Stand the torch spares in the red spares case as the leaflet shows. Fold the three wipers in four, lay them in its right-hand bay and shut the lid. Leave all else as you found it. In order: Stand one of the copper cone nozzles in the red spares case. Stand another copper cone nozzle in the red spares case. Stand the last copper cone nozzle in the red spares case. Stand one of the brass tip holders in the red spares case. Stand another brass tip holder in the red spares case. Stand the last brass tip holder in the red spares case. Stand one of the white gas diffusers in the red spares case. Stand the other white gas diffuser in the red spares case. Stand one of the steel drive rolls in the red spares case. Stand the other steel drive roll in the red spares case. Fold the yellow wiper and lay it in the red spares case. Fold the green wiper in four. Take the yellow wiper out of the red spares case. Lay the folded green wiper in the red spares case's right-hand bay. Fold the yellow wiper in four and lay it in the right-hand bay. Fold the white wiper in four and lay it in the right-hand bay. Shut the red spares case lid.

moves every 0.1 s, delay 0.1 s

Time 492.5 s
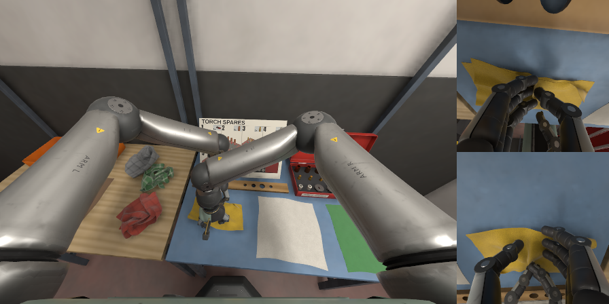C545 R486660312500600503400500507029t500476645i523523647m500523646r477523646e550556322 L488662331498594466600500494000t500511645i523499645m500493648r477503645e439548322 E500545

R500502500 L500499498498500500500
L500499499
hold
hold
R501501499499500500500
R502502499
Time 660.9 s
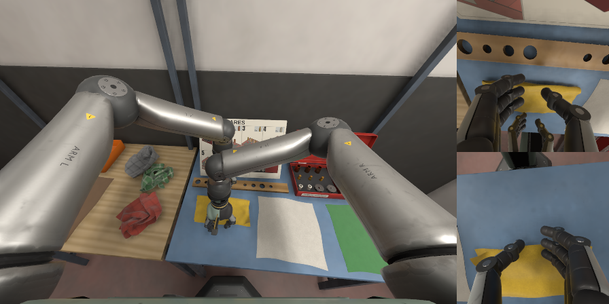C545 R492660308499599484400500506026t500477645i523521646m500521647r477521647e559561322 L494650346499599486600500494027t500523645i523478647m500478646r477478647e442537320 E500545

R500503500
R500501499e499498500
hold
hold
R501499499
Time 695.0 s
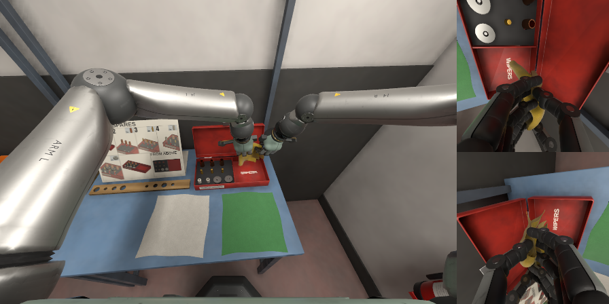C545 R537621379478587545508547412001t500491645i523499645m500510648r477501646e607529304 L517621377513587548492453588000t500508644i523506644m500491648r477504644e442534319 E500545

hold
R498499499 L498499499
hold
hold
hold
hold
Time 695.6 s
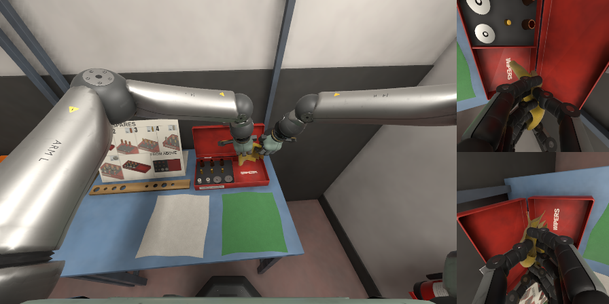C545 R537621379478587544508547412001t500491645i523499645m500510648r477501646e607529304 L517621377513587547492453588000t500508644i523506644m500491648r477504644e442534319 E500545

hold
R498503499498499499500 L498504499498501499500
R498508499495499499500 L498509499495501499500
R498510500494500499500 L497512500494500499500
R498511501494500499500 L498511501494500499500
R499511501494500499500 L499511501494500499500
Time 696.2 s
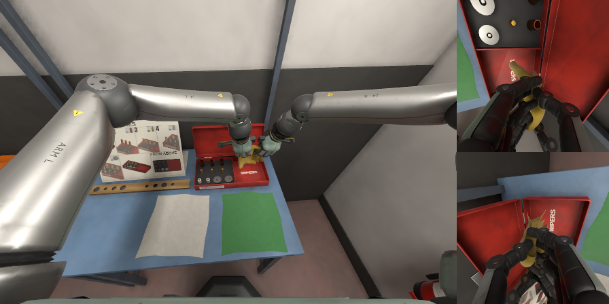C545 R537625379479591537509539408001t500491645i523499645m500510648r477501646e604530307 L516626377514591540492461592000t500508644i523506644m500491648r477504644e442537320 E500545

R499511501494500499500 L499511500494500499500
R499510501495500499500 L499511501495500500500
R499510503496500500500 L498510503496500500500
R499509505 L498509505
R499508507 L498508508
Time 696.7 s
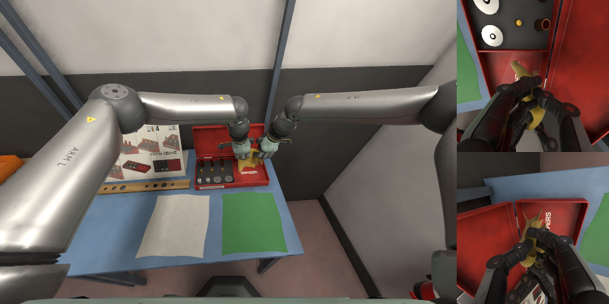C545 R536632381480594529509531405001t500491645i523499645m500510648r477501646e599533310 L516632379515593532492469595000t500508644i523506644m500491648r477504644e445542321 E500545

R498506511 L498506511
R498505514 L498505514
R498502514 L498502514
R499500513502500500500 L498500512502500500500
R499499510504500500500 L498499510504500500500
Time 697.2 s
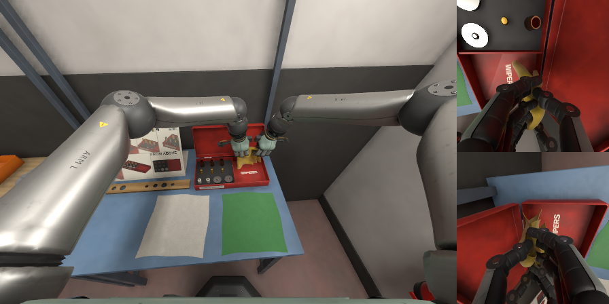C545 R536634388480593530509532406001t500491645i523499645m500510648r477501646e595536313 L516635386515593533492468594000t500508644i523506644m500491648r477504644e448544321 E500545

R498499508506500500500 L499500508506500500500
R498499507507500500500 L499499507507500501500
R499500506508500500500 L498499506508500501500
R499500506508500501500 L499499506508500500500
R499499505507500501500 L498500505507500500500
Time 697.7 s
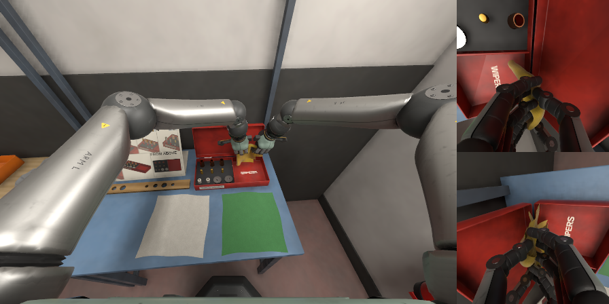C545 R535635393479589541509544411001t500491645i523499645m500510648r477501646e596538313 L515635392514588545492456590000t500508644i523506644m500491648r477504644e447545321 E500545

hold
R499499499502500500500
R499499499
R499499499
hold
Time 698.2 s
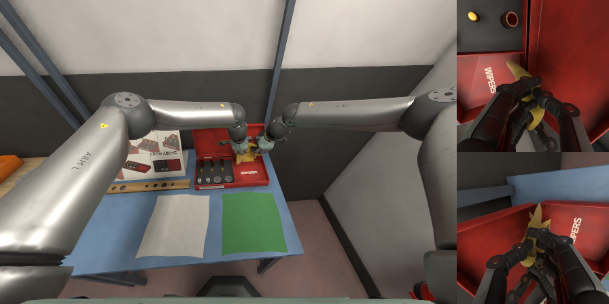C545 R535635394478587545509547412001t500491645i523499645m500510648r477501646e597539312 L515635392514587547492453588000t500508644i523506644m500491648r477504644e447545321 E500545

hold
hold
R499501498502500500500 L499501499503499501500
R499504497505500501500 L499503498506498501500
R500505496506500501500 L499504497507499501500
R500504497506501501500 L499504497507500500500
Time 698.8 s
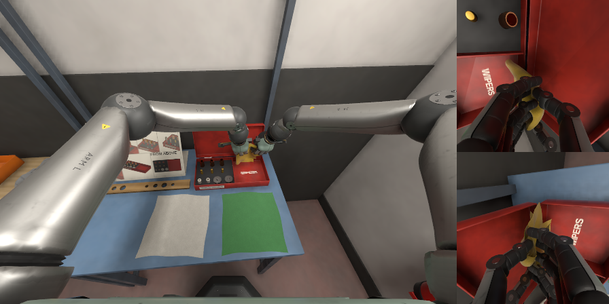C545 R535636394478584550508552415001t500491645i523499645m500510648r477501646e600540311 L515637392511584553492447585000t500508644i523506644m500491648r477504644e447546321 E500545

R499504496505501501500 L499505497505501500500
R499505495504500500500 L498506496503501500500
R499505494 L498505494502500500500
R499505492 L499504492
R499504489 L500504489
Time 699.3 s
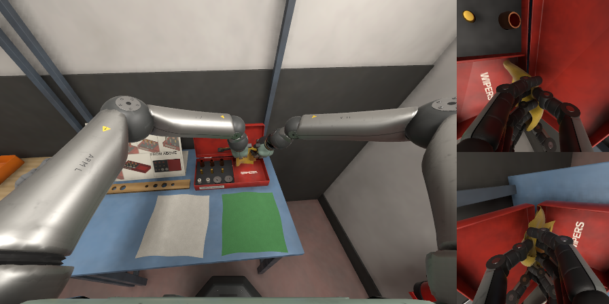C545 R535639392478581554508557418001t500491645i523499645m500510648r477501646e602543310 L515640390512581558492443581000t500508644i523506644m500491648r477504644e445548321 E500545

R499504486 L499505487
R499505486 L499505486
R500505488e506510498 L499506487e502501500
R500505489499500500500e506512498 L500506489499500500500
R500506490498500500500e503509499 L501506490498500500500
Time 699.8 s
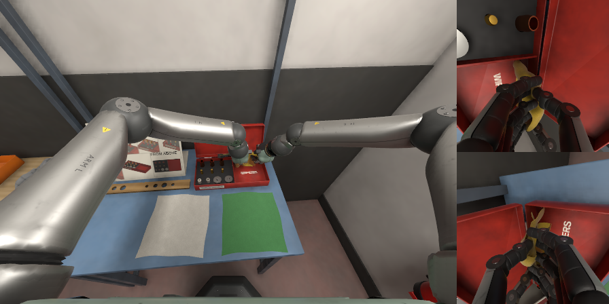C545 R536643386478581554507557418001t500491645i523499645m500510648r477501646e606546309 L515643384512581558492443582000t500508644i523506644m500491648r477504644e445548322 E500545

R500506491497500500500e500507501 L500506491497500500500
R499506491496500500500 L499506492496500500500
R499504493496500499500 L499505493496500499500
R499504493496500499500 L499505493496500499500
R499503494497500500500 L499504494496500500500
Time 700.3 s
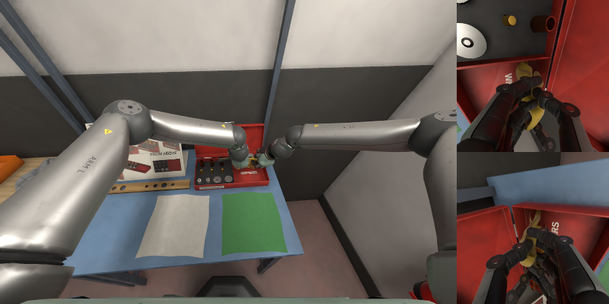C545 R536646382478585548508551414001t500491645i523499645m500510648r477501646e606548309 L516647380513584552492449585000t500508644i523506644m500491648r477504644e445550322 E500545

R500503495497500500500 L499503495497500500500
R501502497 L500501496
R499500498
hold
hold
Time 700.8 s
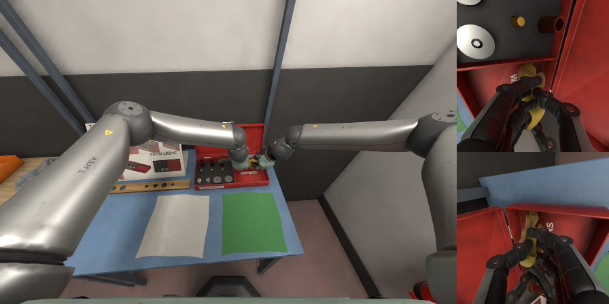C545 R536648380478586546508548413001t500491645i523499645m500510648r477501646e605548309 L516648379512586550492451587000t500508644i523506644m500491648r477504644e445550322 E500545

hold
R500495497 L499496497
R500492494501501500500 L500493494501501500500
R500491493502501500500 L500492493
R500491492503500500500 L500492492502500500500
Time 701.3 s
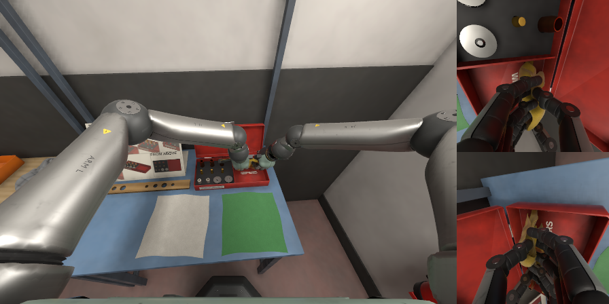C545 R536645379479586547507550413001t500491645i523499645m500510648r477501646e607547308 L516646377513585550493450586000t500508644i523506644m500491648r477504644e444549321 E500545

R500492491502499500500 L500492491
R501493491502499500500 L500493491502500500500
R501494491 L500494491
R500496490501500500500 L500496490501499500500
R500498490501500500500 L500498489501499500500
